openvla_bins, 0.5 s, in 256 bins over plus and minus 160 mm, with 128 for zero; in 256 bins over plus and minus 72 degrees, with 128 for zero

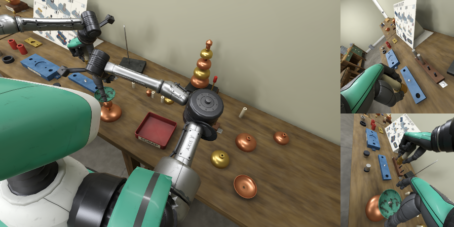R -265 -97 770, -6 63 77, -28 -75 60, 94, tips 15 -8 124, 24 101 125, 6 101 125, -10 40 66, -21 39 59. L -354 -233 832, -7 62 78, 84 46 -29, 20, tips 15 -29 124, 23 -64 126, 6 -64 125, -10 -43 56, -22 -42 51. Base. Camera 717, 6 -62 -79

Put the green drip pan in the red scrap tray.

128 136 137 128 128 128 250 128 128 128 128 128 128 128 128 128 128 128 128 128 128 128 128 128 128 128 128 128 15 128 128 128 128 128 128 128 128 128 128 128 128 128 128 128 128 128 128
